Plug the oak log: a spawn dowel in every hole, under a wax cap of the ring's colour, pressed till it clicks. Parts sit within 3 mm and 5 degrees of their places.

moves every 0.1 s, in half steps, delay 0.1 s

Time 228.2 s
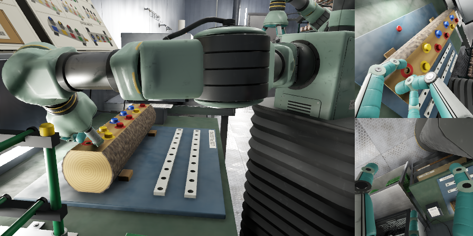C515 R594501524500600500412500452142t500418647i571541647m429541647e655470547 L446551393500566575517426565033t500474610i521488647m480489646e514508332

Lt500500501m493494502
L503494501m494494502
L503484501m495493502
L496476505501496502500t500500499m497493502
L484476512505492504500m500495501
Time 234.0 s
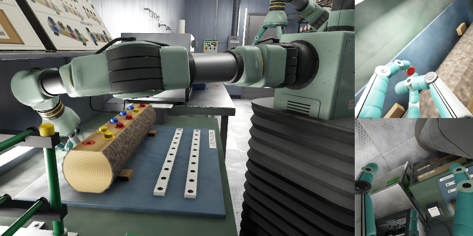C515 R594501524500600500412500452142t500418647i571541647m429541647e655470547 L423572427508581558519442579025t500474611i515492647m484491648e481512363

L494434459547472537500
L503430454541472534500
L514430452531474526500
L523432452524478516500
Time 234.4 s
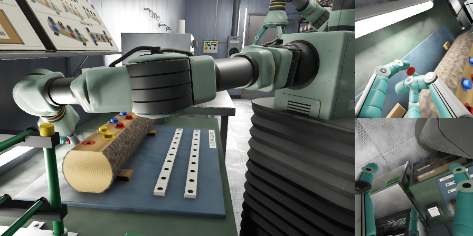C515 R594501524500600500412500452142t500418647i571541647m429541647e655470546 L421562422484564575521428566025t500474611i515492647m484491648e494516348

L533438450513484506500
L544444448505488497500
L556454446494494485500e550470463
L566462442483498475500
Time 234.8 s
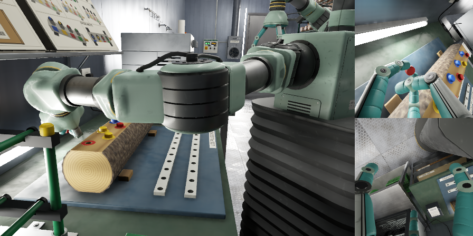C515 R594501524500600500412500452142t500418647i571541647m429541647e655470547 L426551413472555579518423561025t500474611i515492647m484491648e508516336

L572470437469502467500
L572480434459506462500
L567488437453510463500
L556492441450512467500
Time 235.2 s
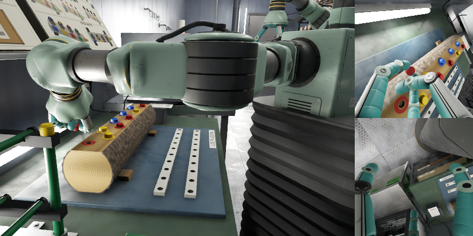C515 R594501524500600500412500452142t500418647i571541647m429541647e655469547 L436548405481568571507429570025t500474611i515492647m484491648e511507334

L544492453454512474500
L534492463463510480500
L523494477477506488500
hold
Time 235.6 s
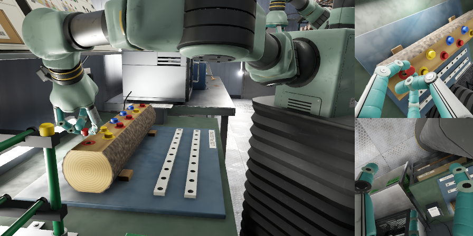C515 R594501524500600500412500452142t500418647i571541647m429541647e655469547 L444547396498586551502449586025t500474611i515492647m484491648e510493337

hold
hold
L503496501
L503496501
L503502501
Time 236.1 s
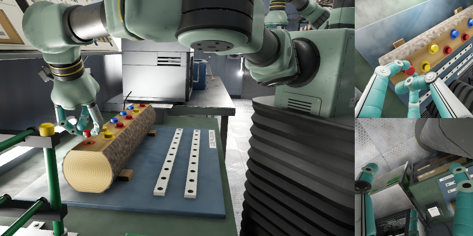C515 R594501524500600500412500452142t500418647i571541647m429541647e655469547 L446547394501588547501453588025t500474611i515492647m484491648e510490337

L504512502
L505520501
L505524501
L504520500
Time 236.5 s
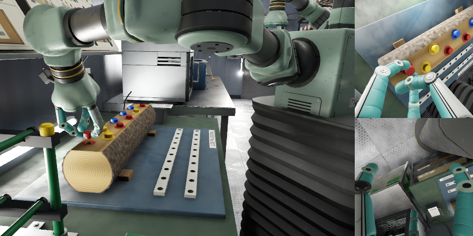C515 R594501524500600500412500452142t500418647i571541647m429541647e655469547 L446549395501588547501453588025t500474611i515492647m484491648e509491337

L502510499
hold
hold
hold
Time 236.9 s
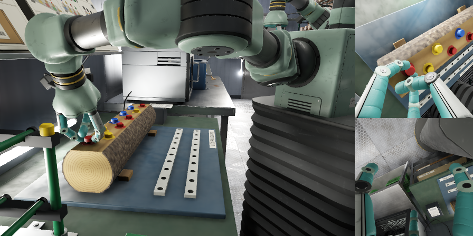C515 R594501524500600500412500452142t500418647i571541647m429541647e655469547 L446552395500588547501453588025t500474611i515492647m484492648e509492337

hold
hold
Lt500501499i504498499m496498499
Lt500501500
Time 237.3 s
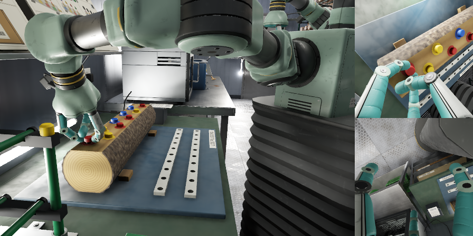C515 R594501524500600500412500452142t500418647i571541647m429541647e655469547 L446552395501588547501453588025t500474611i515492647m484492648e509492337

hold
Li505497500m495497500
Li503498501m497498501
Lt500500499m498498500
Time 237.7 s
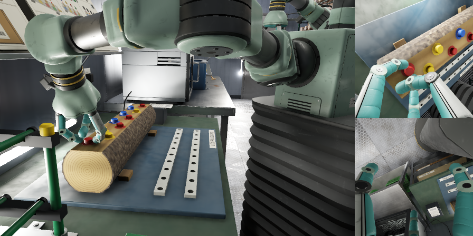C515 R594501524500600500412500452142t500418647i571541647m429541647e655469547 L446552395501588547501453588032t500475611i521489647m479489647e509492337

hold
Li500499500m499499500
hold
Lt500500501i500498500m500500501
hold
Lm501500501
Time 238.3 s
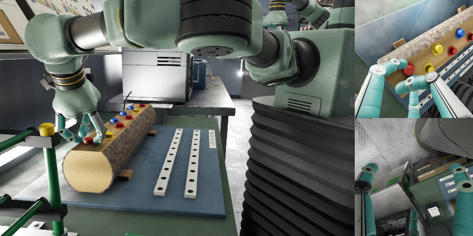C515 R594501524500600500412500452142t500418647i571541647m429541647e655469547 L446552395501588547501453588033t500475611i521488647m479488647e509492337

Lt500500499i501499500
Li501500500
L502492499
L502480499t500500501m500499499
L503466501m500498499
L504468500m499499499
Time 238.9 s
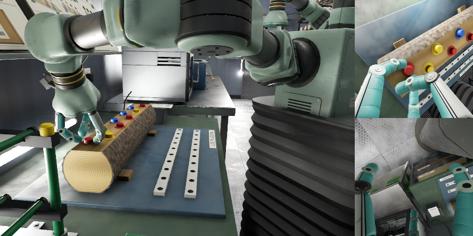C515 R594501524500600500412500452142t500418647i571541647m429541647e655469547 L446551395501588547501453588033t500475610i521488647m480488647e509492337

Lm499500500
Lt500500499
hold
hold
